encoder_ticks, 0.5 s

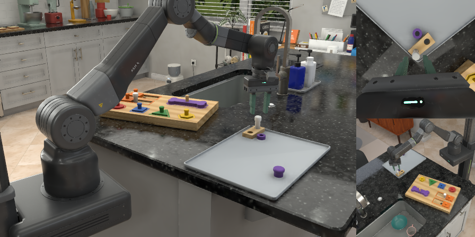R joints -1 58 47 0 74 -64, 737 -50 88, 0 1 -100, -91 42 0, 38. Torso joints 524. Base. Camera -248 -881 531, 56 75 -35, 80 -60 -1
2035,2713,2583,2051,2895,1321,38,524,0,0,2048

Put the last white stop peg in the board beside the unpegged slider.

2033,2713,2585,2051,2893,1323,38,524,0,0,2048
